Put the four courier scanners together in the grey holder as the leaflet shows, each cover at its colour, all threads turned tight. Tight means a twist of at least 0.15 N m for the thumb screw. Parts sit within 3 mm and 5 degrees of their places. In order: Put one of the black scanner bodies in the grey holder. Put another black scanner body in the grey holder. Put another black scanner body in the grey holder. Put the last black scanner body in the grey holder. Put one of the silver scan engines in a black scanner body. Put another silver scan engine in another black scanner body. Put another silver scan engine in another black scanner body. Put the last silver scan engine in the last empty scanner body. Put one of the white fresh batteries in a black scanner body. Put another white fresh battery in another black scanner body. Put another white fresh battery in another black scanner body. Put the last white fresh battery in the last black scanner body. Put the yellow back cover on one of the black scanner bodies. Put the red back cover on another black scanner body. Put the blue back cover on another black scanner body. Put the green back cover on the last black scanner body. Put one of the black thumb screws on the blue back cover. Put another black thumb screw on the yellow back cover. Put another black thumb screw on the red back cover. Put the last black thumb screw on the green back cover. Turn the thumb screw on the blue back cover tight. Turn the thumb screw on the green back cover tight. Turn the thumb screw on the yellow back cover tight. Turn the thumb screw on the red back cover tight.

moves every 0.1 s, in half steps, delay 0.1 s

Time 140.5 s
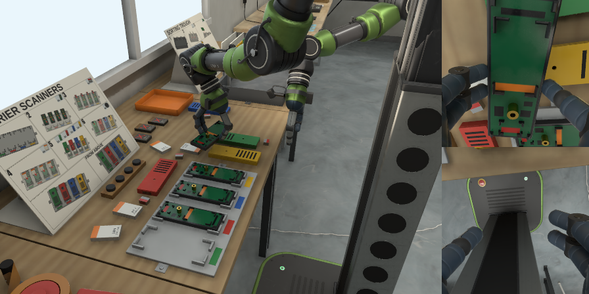C531 R552630486500600500532500595069t500456645i512542647m488542646e634545534 L489638498493599510578512439054t500536645i512465646m488465646e529554437

L435498391501562512500
L442500384499560511500
L451500375495556506500
L461500368491554505500
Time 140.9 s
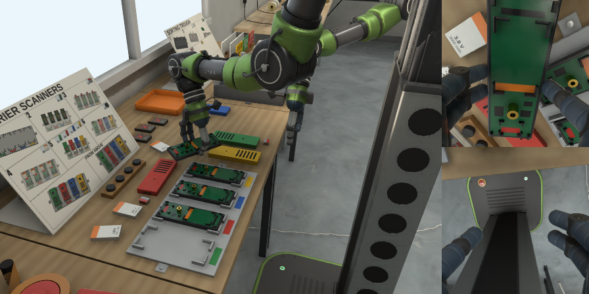C531 R553630486500600500532500595069t500456645i512542647m488542646e634545533 L479638481492599514553516416054t500536645i512465646m488465646e531557429

L469498361488552501500
L475500357487550500500
L479502353487548500500
L485502351487546498500
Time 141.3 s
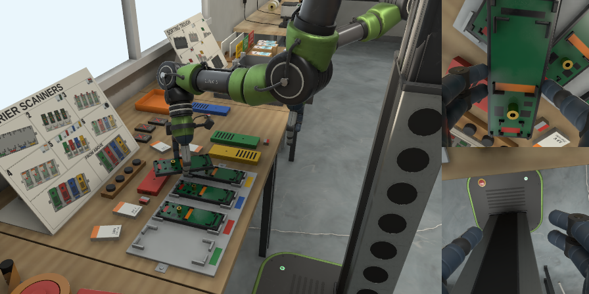C531 R553630486500600500532500595069t500456645i512542647m488542646e634545533 L473638456496599510523510403054t500536645i512465646m488465646e537560418

L488502348489544499500
L491504347489544499500
L494514346490544502500
L495522349490544502500
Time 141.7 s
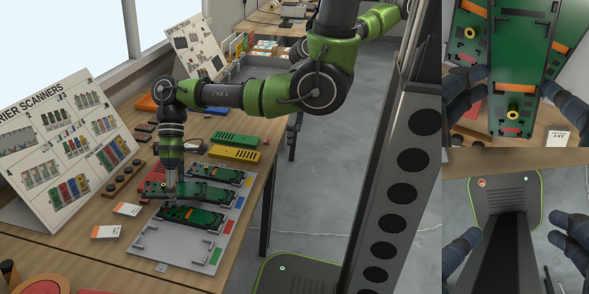C531 R553630486500600500532500595069t500456645i512542647m488542646e634545533 L471639428500600505495505400054t500536645i512465646m488465646e547561410

L502530361493540501500
L509532380493532501500
L518526407495522502500
L525514434496512503500
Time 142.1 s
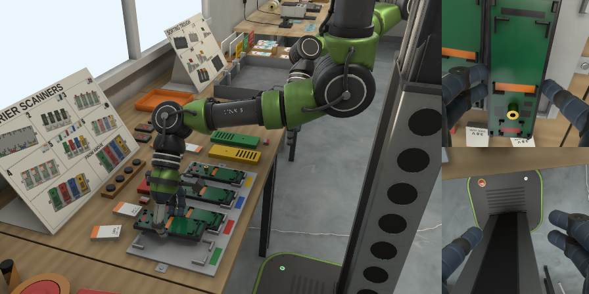C531 R553630486500600500532500595069t500456645i512542647m488542646e634545533 L471645402501600501471501404054t500536645i512465646m488465646e557561408

L520504463498506504500
hold
hold
L500500500
